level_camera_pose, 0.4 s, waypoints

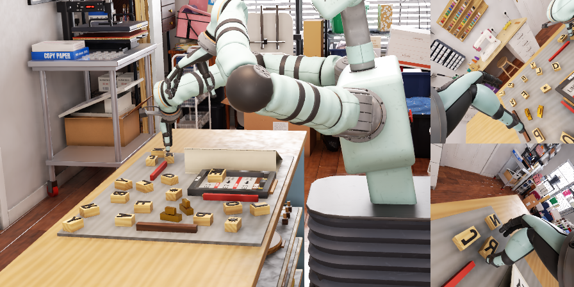R -162 558 2070, 1 100 -1, -8 1 100, 53, tips 12 7 104, 18 72 106, 3 72 106. L -65 319 1637, 0 100 0, 98 0 -21, 81, tips 13 10 103, 18 -89 104, 3 -90 105. Base. Camera 617, -1 26 97, 100 3 0
R459639768501600499492501600053t500500500i500500500m500500500 L484580659500600500598500479081t500500500i500500500m500500500 B500500500

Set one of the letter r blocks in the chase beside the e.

R460642768500600500492500600053
